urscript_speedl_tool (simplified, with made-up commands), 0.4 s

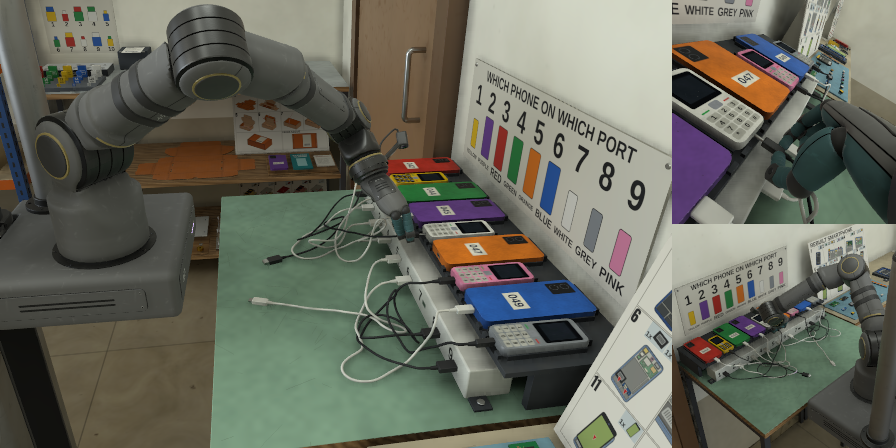R 122 435 779, 36 93 4, 20 -4 -98, 0, tips 15 29 91, 15 46 92, 5 38 53. Base. Camera 502, 1 46 89, 100 -1 0

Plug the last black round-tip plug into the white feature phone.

speedl(in_tool([0.015, 0.001, 0.004, 0.00, 0.00, 0.00]), a=5)
rq_move(255)
set_thumb([0.001, 0.008, -0.006])
set_index([-0.001, -0.008, -0.007])
set_middle([0.000, 0.000, 0.000])
set_base([0.000, 0.000, 0.000])
